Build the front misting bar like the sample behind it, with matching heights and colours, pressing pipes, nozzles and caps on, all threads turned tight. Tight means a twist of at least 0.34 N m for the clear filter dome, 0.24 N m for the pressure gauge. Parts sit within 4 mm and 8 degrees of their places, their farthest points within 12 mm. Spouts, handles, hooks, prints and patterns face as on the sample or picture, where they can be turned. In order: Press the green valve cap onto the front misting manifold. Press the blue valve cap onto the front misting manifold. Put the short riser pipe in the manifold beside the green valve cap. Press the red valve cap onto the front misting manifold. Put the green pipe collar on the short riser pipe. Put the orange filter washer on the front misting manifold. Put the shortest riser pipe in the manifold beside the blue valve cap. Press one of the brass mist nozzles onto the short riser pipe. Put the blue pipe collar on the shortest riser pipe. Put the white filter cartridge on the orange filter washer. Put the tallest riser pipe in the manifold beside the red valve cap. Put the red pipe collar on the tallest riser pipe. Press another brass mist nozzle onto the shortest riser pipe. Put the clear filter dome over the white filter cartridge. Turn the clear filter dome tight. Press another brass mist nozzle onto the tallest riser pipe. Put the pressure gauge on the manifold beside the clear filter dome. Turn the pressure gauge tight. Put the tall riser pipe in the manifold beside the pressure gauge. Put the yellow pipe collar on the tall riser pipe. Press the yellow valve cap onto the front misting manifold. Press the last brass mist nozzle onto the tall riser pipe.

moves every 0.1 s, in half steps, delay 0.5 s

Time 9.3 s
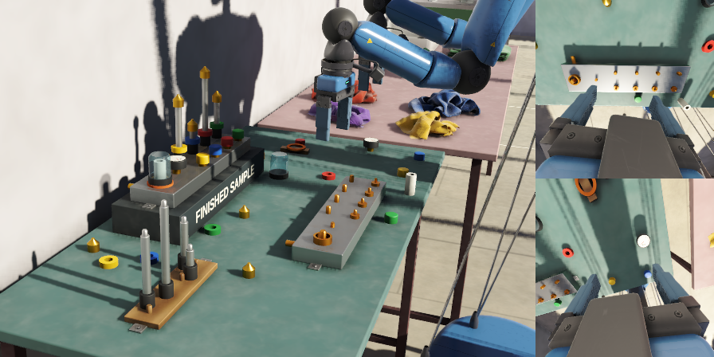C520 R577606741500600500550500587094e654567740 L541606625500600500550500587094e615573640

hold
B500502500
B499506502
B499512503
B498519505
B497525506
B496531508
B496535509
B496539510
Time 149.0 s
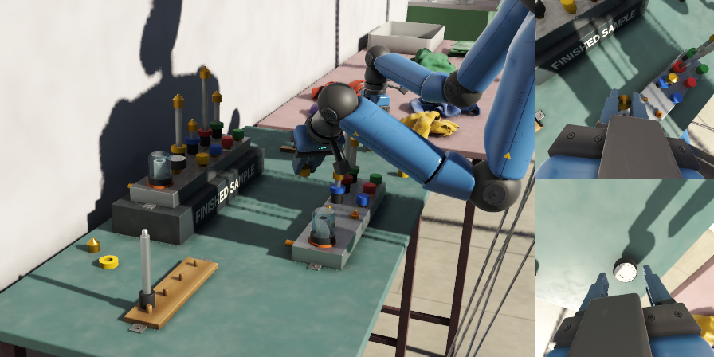C520 R583647757500600500463500593062e628593691 L525618608481577561595501530024e607606553

L551456584501512499500
L553470585501510499500
L551484581500510500500
L540496563
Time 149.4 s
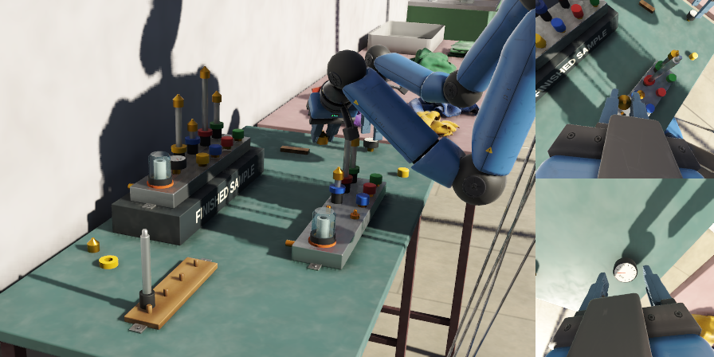C520 R583647757500600500463500593062e628593691 L535606626489577563599500517024e602605558

L529506540
L514506518
hold
hold
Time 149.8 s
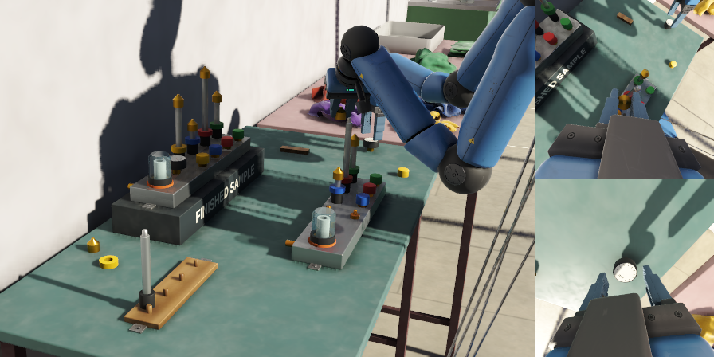C520 R583647757500600500463500593062e628593691 L547598645495577563600500509024e598603566

hold
hold
hold
hold
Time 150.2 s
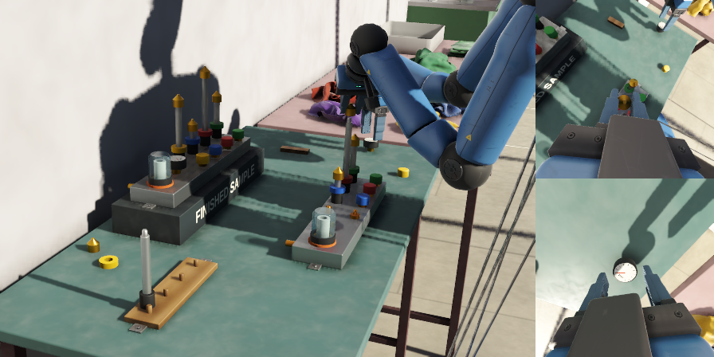C520 R583647757500600500463500593062e628593691 L552599653496577563600500507024e599603570

hold
hold
L501506499
L501512499
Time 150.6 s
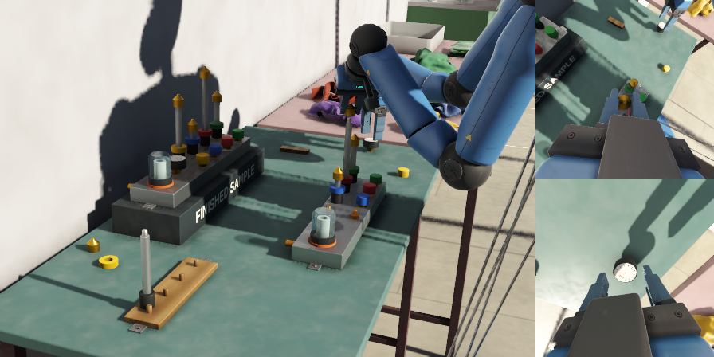C520 R583647757500600500463500593062e628593691 L552599652496577563600500507024e599603570

L500514500
L500514500
L501516499
L500520497
L501524499
L500530500499500499500
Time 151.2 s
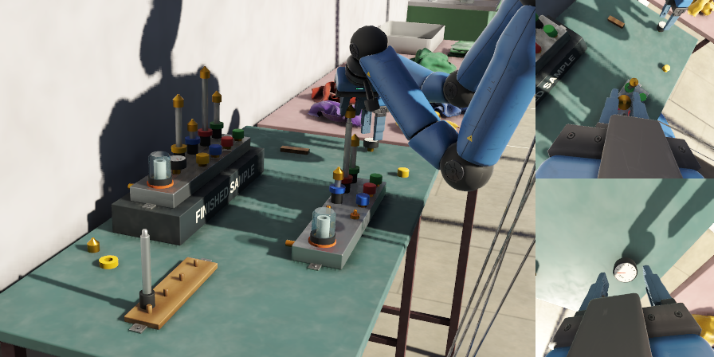C520 R583647757500600500463500593062e628593691 L552600652496577564600500507024e599603569

L500530500
L501534499
hold
R497504503
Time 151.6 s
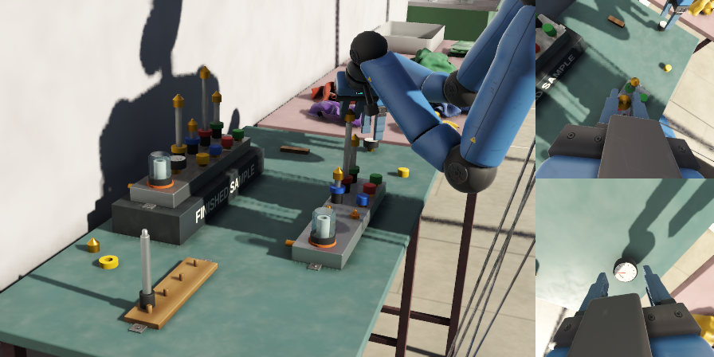C520 R583647757500600500463500593062e628593691 L552602652495576564600501507024e601604568

R497518503 L500524500
R496532502 L501512499
R497536500 L501504499
R497530500 L501496499
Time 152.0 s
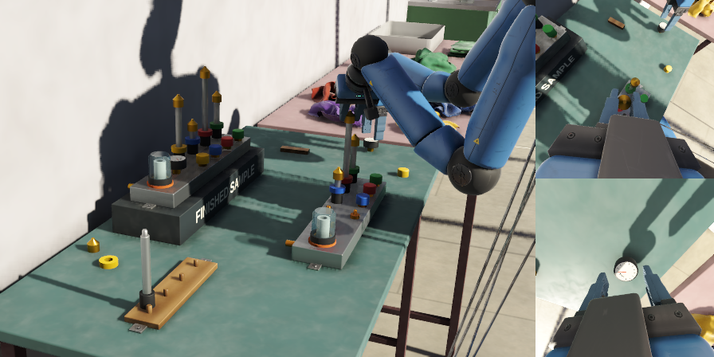C520 R584647757500600500463500593062e628593691 L552603652494575566600501507024e602604567

R500516500
L501494499
hold
hold
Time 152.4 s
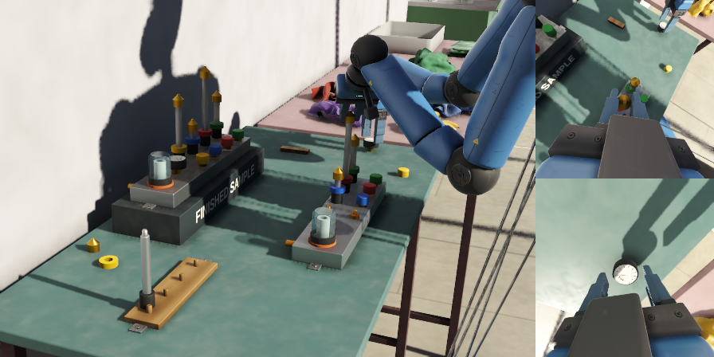C520 R584651757500600500463500593062e628594691 L552603652495575565600501507024e601604567

hold
hold
L501498499
R501500499500500500469 L501500499500500500511
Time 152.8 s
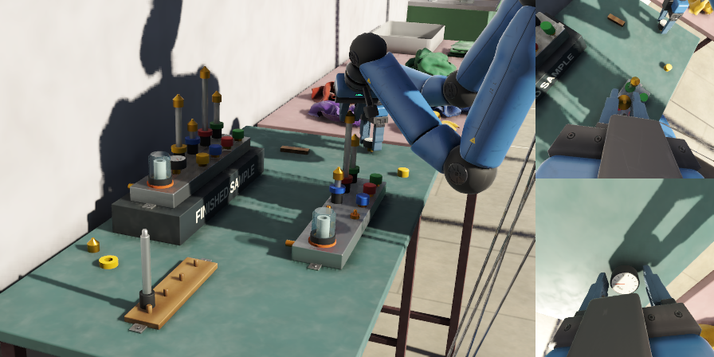C520 R583655757500600500463500593062e628594691 L552603652496577564600500507024e601604568

R501500499 L501502499
hold
hold
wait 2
R500498500 L500498497
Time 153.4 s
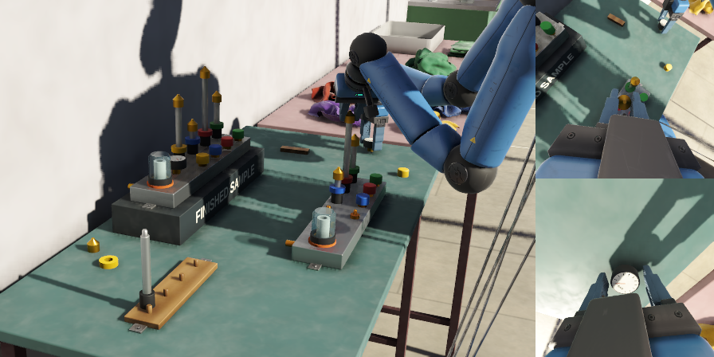C520 R583655757500600500463500593062e628593691 L552603652496577564600500507024e601604568

R497490494500496500500 L500488494
R488478484501492499500 L499478489
R471474460501480499500 L494474462500494500500
R454472437501470499500 L484472431499486499500
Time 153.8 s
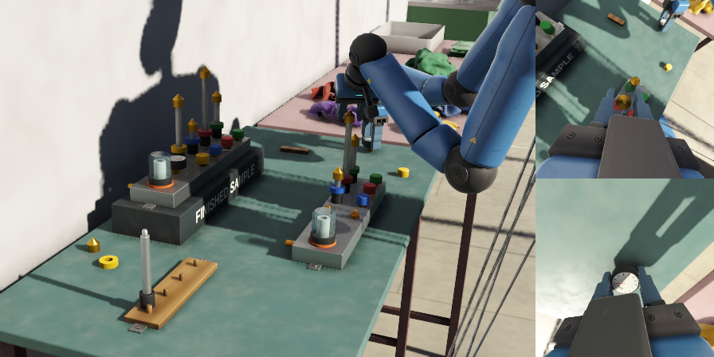C520 R583655757500600500463500593044e628593691 L552604652496577564600500507035e601604568

R445472424500466497500 L464480411497478500500
R440474417500464497500 L445490405496472499500
R440480414501464499500 L434500406494468497500
R442482415500464500500 L427508410493464499500
